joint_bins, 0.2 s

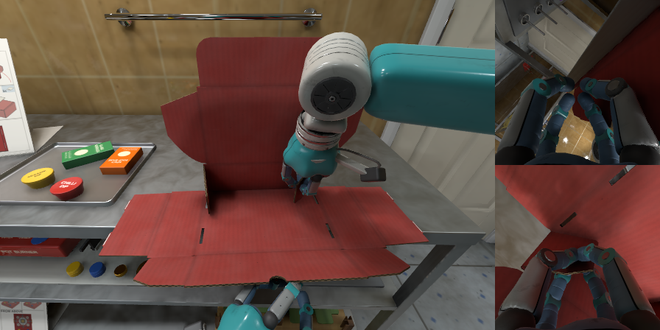R joints 54 28 -65 99 41 -91 -21, 466 -105 807, 32 -6 -95, -6 99 -9, 1, tips 0 -5 122, 6 0 122, 0 9 123, -8 0 122. L joints 9 18 -75 100 -62 -36 -20, 300 -61 751, 73 -64 -25, 68 71 17, 14, tips 0 13 123, 14 0 123, 0 -14 124, -10 0 122. Torso joints 445. Base. Head 0 34. Camera 162 0 1056, 83 0 -56, 0 -100 0

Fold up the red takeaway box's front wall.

128 128 128 128 128 128 128 0 128 128 128 128 128 128 128 128 128 128 128 128 144 123 122 155 183 75 64 28 128 128 128 128 128 128 128 128 128 127 128 129 128 128 128 128 128 128
